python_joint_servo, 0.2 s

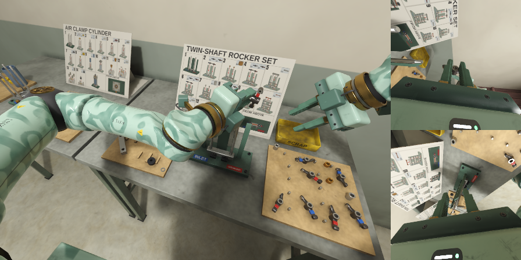R joints 72 42 -48 104 116 -103 -31, 521 -141 226, 21 50 -84, -85 -33 -41, 34. L joints 81 34 -88 130 13 -76 4, 507 -5 281, 85 -52 -8, -3 -21 98, 17. Torso joints 336. Base. Camera 144 22 523, 66 19 -72, 27 -96 0
right.servo_j([1.249, 0.728, -0.845, 1.821, 2.023, -1.791, -0.532])
right.gripper.move(0.034)
left.servo_j([1.417, 0.594, -1.544, 2.268, 0.233, -1.328, 0.076])
left.gripper.move(0.017)
torso.move(0.336)
base.move(0.000, 0.000, 0.000)

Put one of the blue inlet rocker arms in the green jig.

right.servo_j([1.235, 0.692, -0.883, 1.695, 2.015, -1.957, -0.933])
left.servo_j([1.565, 0.516, -1.626, 2.277, 0.512, -1.609, -0.145])
left.gripper.move(0.009)
torso.move(0.335)
